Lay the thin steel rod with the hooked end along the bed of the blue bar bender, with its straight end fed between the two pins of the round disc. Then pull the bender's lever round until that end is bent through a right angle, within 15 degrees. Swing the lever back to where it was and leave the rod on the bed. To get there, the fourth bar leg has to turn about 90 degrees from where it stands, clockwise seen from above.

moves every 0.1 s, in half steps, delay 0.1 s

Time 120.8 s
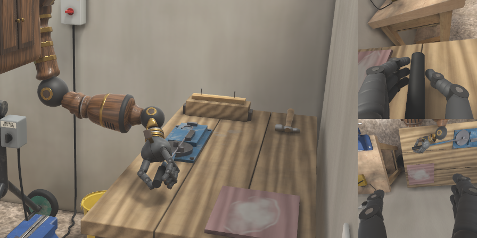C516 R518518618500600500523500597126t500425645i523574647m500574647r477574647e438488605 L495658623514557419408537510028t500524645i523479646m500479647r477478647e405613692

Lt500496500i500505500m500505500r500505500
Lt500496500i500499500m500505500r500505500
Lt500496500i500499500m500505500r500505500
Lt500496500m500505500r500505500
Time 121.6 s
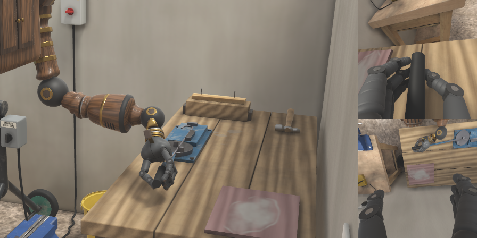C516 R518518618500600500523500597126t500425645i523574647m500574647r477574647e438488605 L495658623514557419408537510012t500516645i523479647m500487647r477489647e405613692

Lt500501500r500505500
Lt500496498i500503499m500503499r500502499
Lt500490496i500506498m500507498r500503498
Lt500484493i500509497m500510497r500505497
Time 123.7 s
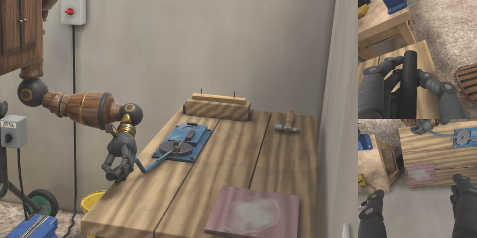C516 R520519618499600500523500597126t500425645i523574647m500574647r477574647e438487605 L458660635483558421417535544005t500502641i523467649m500479650r477501643e385616700

L383496572502534498500m500523491
L388496577504532499500
L391496584504532499500
L396496591504534499500
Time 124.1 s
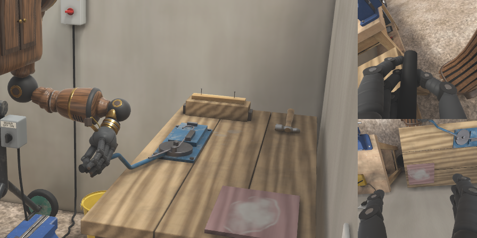C516 R520519617499600500523500597126t500425645i523574647m500574647r477574647e438487605 L438660648467560427428534561005t500502641i523467649m500480650r477501643e375615709

L399496596504534499500
L406496601505532497500
L413496607505532497500
L418496610505532497500
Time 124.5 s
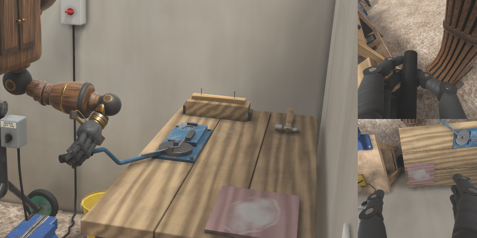C516 R519518618500600500523500597126t500425645i523574647m500574647r477574647e439488605 L422660665453562437443532575005t500502641i523468649m500480650r477501643e367612722

L426498613503532496500
L433498617502532498500
L438498622504532499500
L444498625503532496500
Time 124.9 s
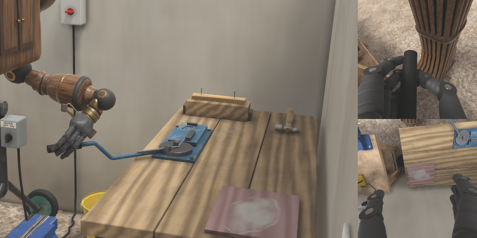C516 R519518617500600500523500597126t500425645i523574647m500574647r477574647e439488605 L410660684441564450460531586004t500502641i523467649m500480649r477500643e364606739

L451498627503532496500
L459498630502532498500
L467496632502534498500
L475496632500534498500
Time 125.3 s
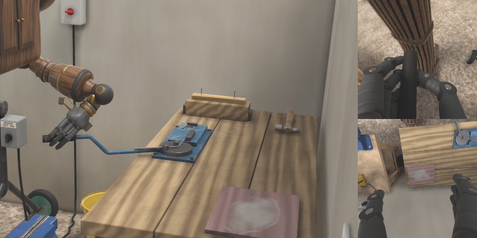C516 R519518617500600500523500597126t500425645i523574647m500574647r477574647e439488605 L402660706433565464480531593003t500501641i523467649m500481649r477500643e364597756

L481498633500532500500
L489498634500532500500
L495496636500532498500
L503496633500532498500
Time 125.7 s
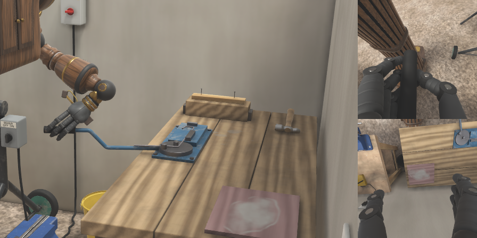C516 R518518617500600500523500597126t500425645i523574647m500574647r477574647e439488605 L399660729427565479500531595003t500501641i523467649m500481649r477500643e369586770

L508498628500532500500
L513496617500528500500
L515496605502524498500
L516496589502520498500
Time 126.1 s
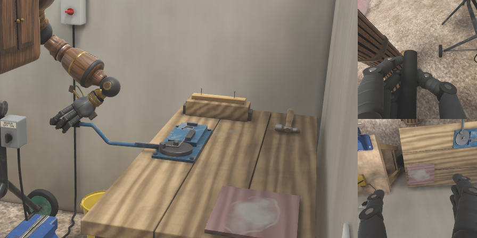C516 R518518617500600500523500597126t500425645i523574647m500574647r477574647e438488605 L401660750424565493518531593003t500501641i523467649m500481649r477500644e375578777

L515496575500518500500
L511496553
L506496538
hold
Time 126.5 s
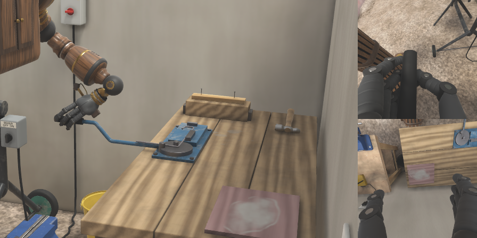C516 R518518617500600500523500597126t500425645i523574647m500574647r477574647e438488605 L402660758424565500526531592003t500501641i523467649m500481649r477500644e377576779

hold
L500496510500498500500t500492495i500519496m500517494r500504498
L494496489500492500500t500497498i500508499m500506498r500501499
L490494461498486500500t500500499i500497501m500497501r500498501
L485492434498482500500t500501500i500493501m500492502r500495502
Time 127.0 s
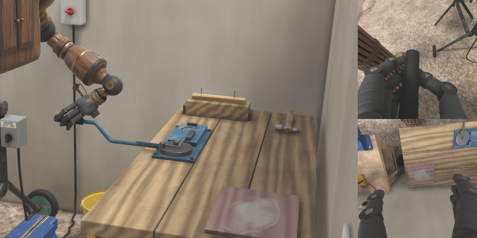C516 R518518618500600500523500597126t500425645i523574647m500574647r477574647e438488605 L402660757424565498523530593000t500503641i523472649m500487647r477502642e377575779

L482490409500478500500t500500498i500490500m500490501r500494501
L484490390500474500500t500499498i500492499m500492500r500494500
L489490385500472500500t500496497i500497500m500496500r500496500
L495492387500470500500t500493496i500501500
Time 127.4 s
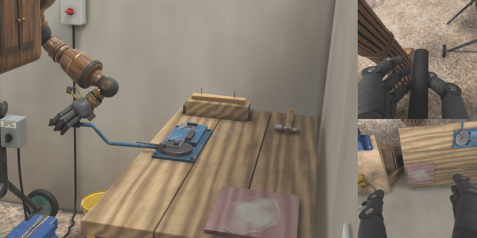C516 R519518619500600500523500597126t500425645i523574647m500574647r477574647e438488605 L399660740426565485508530595017t500513644i523464649m500478649r477497643e372580776

L503494388500470500500t500490495i500505500
L508494389500470500500t500488494i500507500
L515494387500470500500t500486494i500508501
L521492386500470500500t500485494i500508501
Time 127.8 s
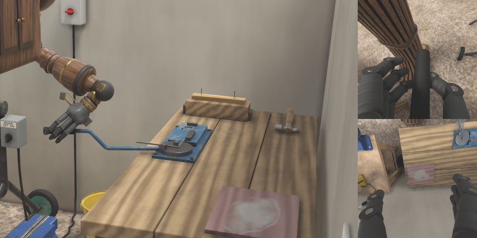C516 R518518619500600500523500597126t500425645i523574647m500574647r477574647e438487605 L400659716431565469487531594021t500515643i523467649m500476649r477495644e366590764

L527492387500470500500t500485493i500506501
L535492391500472502500t500484493i500504500
L540492394500472502500t500483492
L546492395500472502500t500483492
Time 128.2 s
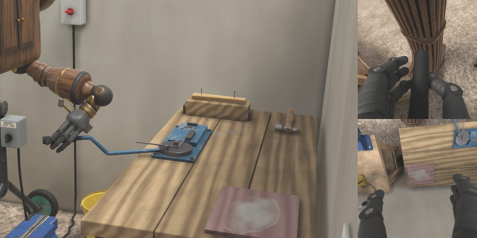C516 R518518619500600500523500597126t500425645i523574647m500574647r477574647e438488605 L406660693438564454466532589019t500512643i523474650m500476649r477495644e363602748

L552490398498472502500t500483491
L557490401498470500500t500483491
L564490405498470500500t500483491
L568488408498472502500t500483490
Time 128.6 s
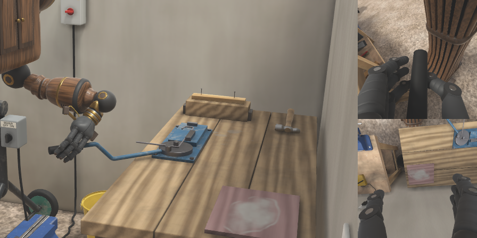C516 R518518619500600500523500597126t500425645i523574647m500574647r477574647e438488605 L416660672449562441448533579016t500510642i523475650m500476649r477495644e364610730

L573488411496472499500t500483490
L578488416496472499500t500483490
L584488421498470500500t500483490
L589486424496470499500t500483490
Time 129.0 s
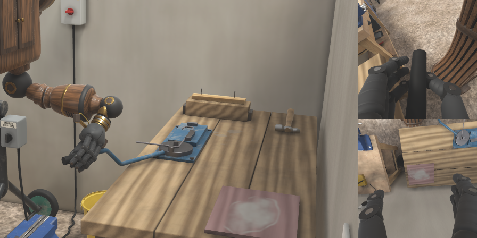C516 R518518619500600500523500597126t500425645i523574647m500574647r477574647e438488605 L431660654462560430433534566015t500508642i523475650m500476649r477495644e370614715

L592486429496472499500t500483490
L595486434496472499500
L600486441498470498500
L603486446498470498500t500483490
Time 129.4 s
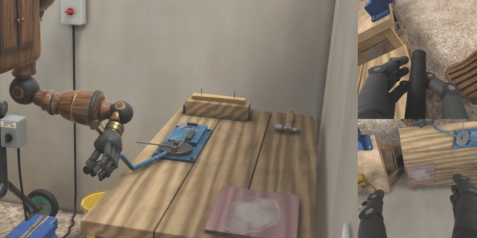C516 R518518619500600500523500597126t500425645i523574647m500574647r477574647e438488605 L449660639477558422420535549014t500507641i523475650m500476649r477495644e380615704

L604486452498470498500
L607484459498470498500
L612484464498470498500
L612484470500470498500t500485490
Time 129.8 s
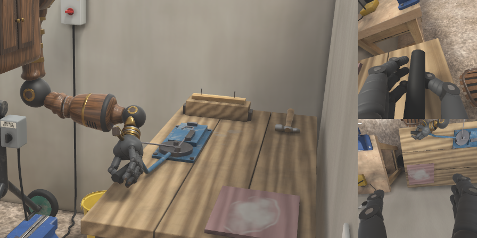C516 R518518618500600500523500597126t500425645i523574647m500574647r477574647e438488605 L471660629495557418412536531013t500506641i523475650m500476649r477495644e391615697

L609484477500470498500
L604484482500472498500
L590484490500476498500
L575482495500480498500t500488492m500499500r500497501
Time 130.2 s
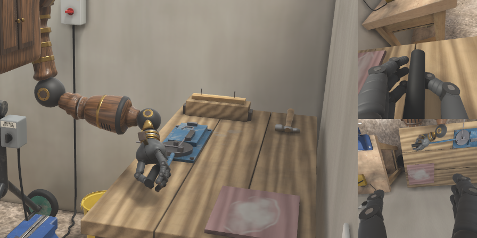C516 R519518618500600500523500597126t500425645i523574647m500574647r477574647e438488605 L493660623512557419408536512012t500505640i523475650m500476649r477495644e404613692

L562480496498484498500t500503497i500495498m500494498r500483502
L554474497498488498500t500516500i500488497m500487498r500479502
L537472497t500520501i500487497m500487498r500474502
Lt500522501i500491498r500480501
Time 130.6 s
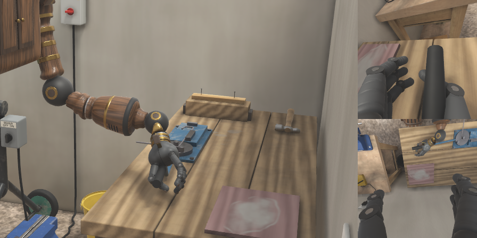C516 R518518619500600500523500597126t500425645i523574647m500574647r477574647e439488605 L503661623522557421407537500026t500515641i523471648m500472648r477483645e409612691

Lt500517501
Lt500512501m500499500r500493500
Lt500509501i500497500m500497500r500494500
L504494499501506504500t500512501i500490500m500490500r500488500
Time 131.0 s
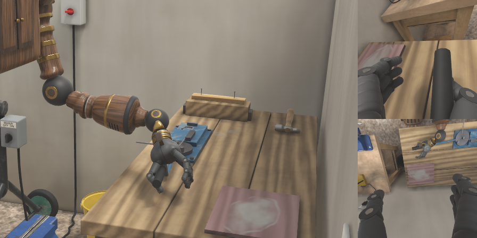C516 R518518618500600500523500597126t500425645i523574647m500574647r477574647e439488605 L505659623525556421408538498063t500543642i523463647m500462647r477464646e410611691

L496496499502508502500t500510501
L487498502502510502500
L477500503502510502500t500504501
L471498504502508502500t500497501
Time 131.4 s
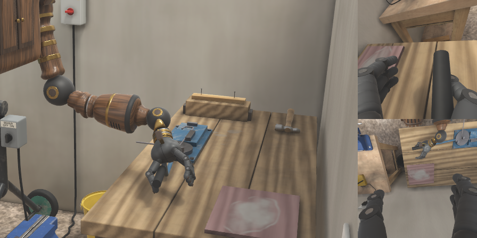C516 R518518618500600500523500597126t500425645i523574647m500574647r477574647e439488605 L504658623521557420407538502083t500554644i523454647m500454647r477454646e410611691

L470496506500508502500t500494501
L472494508500508500500
L475490511500506500500
L483482515
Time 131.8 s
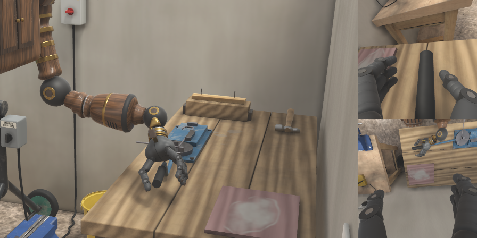C516 R518518618500600500523500597126t500425645i523574647m500574647r477574647e438487605 L498657624516557420407537508081t500551645i523453647m500453647r477453646e407612692

L488474518
L492460521500502500500t500499500
L491448523
L491434525
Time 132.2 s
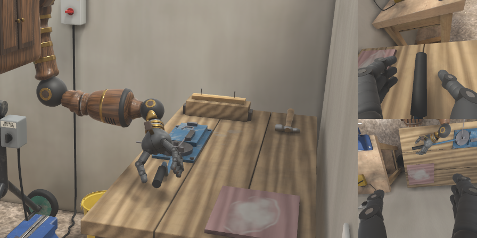C516 R518518618500600500523500597126t500425645i523574647m500574647r477574647e438488605 L495652628515557419408537509079t500550645i523453647m500453647r477453646e403613695

L493426525
L493428523500502500500
L494434517
L497444514
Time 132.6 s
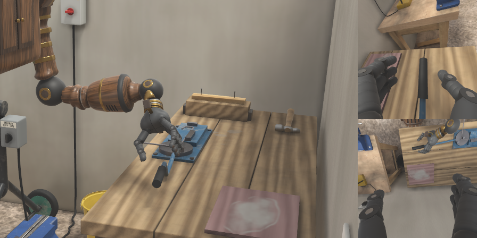C516 R518518618500600500523500597126t500425645i523574647m500574647r477574647e438488605 L493637633515557419408537510079t500549645i523453647m500453647r477453646e402614700

L498456510
L499474506
hold
hold
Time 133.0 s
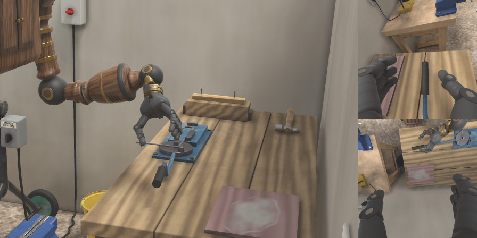C516 R518518618500600500523500597126t500425645i523574647m500574647r477574647e438488605 L493627635514557419408537510079t500549645i523453647m500453647r477453646e404614702

hold
hold
hold
hold
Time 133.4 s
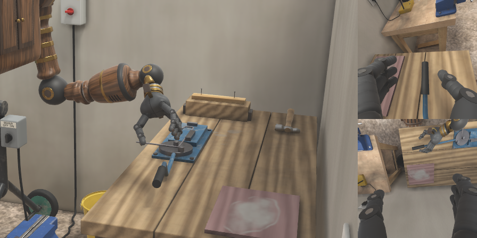C516 R518518618500600500523500597126t500425645i523574647m500574647r477574647e438488605 L493627635514557419408537510079t500549645i523453647m500453647r477453646e404614702

hold
hold
hold
hold
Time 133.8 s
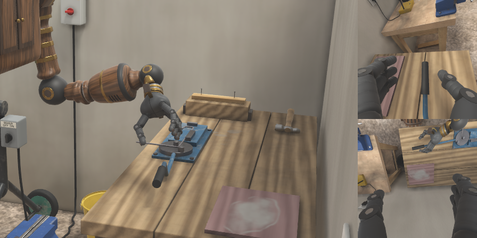C516 R518518618500600500523500597126t500425645i523574647m500574647r477574647e438488605 L493627635514557419408537510079t500549645i523453647m500453647r477453646e404614702

done
